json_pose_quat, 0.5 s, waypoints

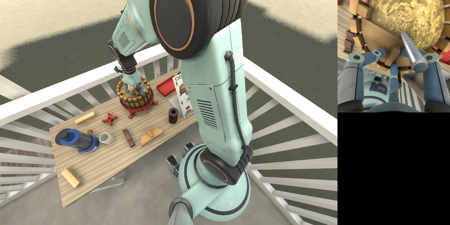R 467 108 204, 2 2 -100, 1 -100 -2, 38, tips 0 -28 147, 24 14 146, -22 14 146. Base. Camera 28 175 714, 39 -25 -89, -54 -84 0
{"arm": {"position": [0.467, 0.108, 0.204], "rotation": [0.011, -1.000, -0.005, -0.008], "gripper": 0.038, "thumb": [0.000, -0.028, 0.147], "index": [0.024, 0.014, 0.146], "middle": [-0.022, 0.014, 0.146]}, "base": [0.000, 0.000, 0.000]}

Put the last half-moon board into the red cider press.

{"arm": {"position": [0.466, 0.107, 0.301], "rotation": [0.011, -1.000, -0.004, -0.008], "gripper": 0.040, "thumb": [0.000, -0.028, 0.146], "index": [0.024, 0.014, 0.147], "middle": [-0.025, 0.014, 0.147]}}
